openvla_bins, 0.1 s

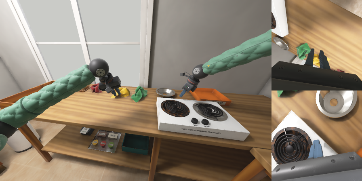R 346 36 687, -25 73 64, 68 -34 65, 0. L -120 20 582, 25 60 76, -96 23 13, 18. Base. Camera 464, 0 -89 -46

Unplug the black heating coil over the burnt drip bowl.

128 128 128 128 128 128 0 143 130 125 131 146 152 42 128 128 128
